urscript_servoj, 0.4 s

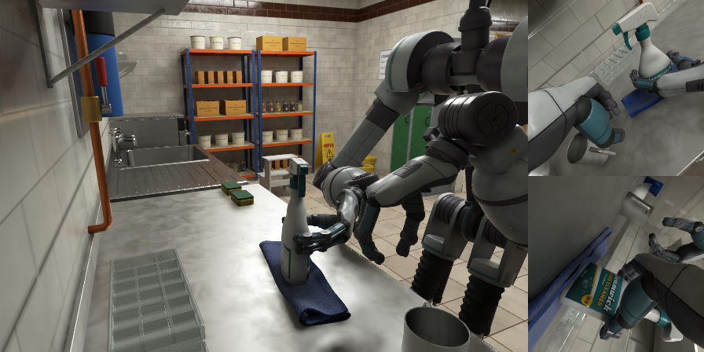R joints 34 27 -63 122 -36 -51 -21, 607 65 114, 97 -23 -10, 23 97 0, 106, tips 21 -7 153, 30 122 155, 6 117 155. L joints 21 25 1 135 32 -104 10, 524 255 148, 0 0 -100, -98 22 0, 32, tips 21 -32 153, 29 -84 154, 6 -85 155. Torso joints 552. Camera 924 668 425, -36 -90 -26, -93 38 -2
servoj([0.5956, 0.4717, -1.0920, 2.1223, -0.6300, -0.8922, -0.3671]) # right
rq_move(28) # right
set_thumb([0.021, -0.007, 0.153]) # right
set_index([0.030, 0.122, 0.155]) # right
set_middle([0.006, 0.117, 0.155]) # right
servoj([0.3734, 0.4443, 0.0226, 2.3601, 0.5551, -1.8107, 0.1674]) # left
rq_move(186) # left
set_thumb([0.021, -0.032, 0.153]) # left
set_index([0.029, -0.084, 0.154]) # left
set_middle([0.006, -0.085, 0.155]) # left
set_torso([0.552])

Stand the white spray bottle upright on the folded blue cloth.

servoj([0.5633, 0.4636, -1.1238, 2.1827, -0.6681, -0.9495, -0.3868]) # right
rq_move(0) # right
set_thumb([0.021, -0.013, 0.152]) # right
set_index([0.030, 0.130, 0.154]) # right
set_middle([0.005, 0.130, 0.155]) # right
set_index([0.030, -0.084, 0.155]) # left
set_middle([0.006, -0.084, 0.155]) # left
